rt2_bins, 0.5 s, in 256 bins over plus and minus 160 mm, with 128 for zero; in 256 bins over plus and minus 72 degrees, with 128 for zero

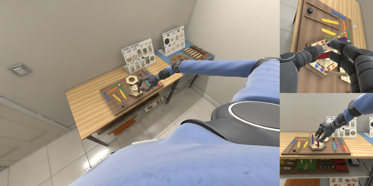R 647 -229 164, 24 72 -65, 83 20 52, 13, tips 0 -19 177, 15 17 178, -15 17 178. Base. Head -20 55. Camera 122 -34 879, 54 -19 -82, -34 -94 0

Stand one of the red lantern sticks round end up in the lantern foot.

0 137 133 140 71 130 169 233 128 128 128 128 128 128 128 128 128 128 128 128 128 128
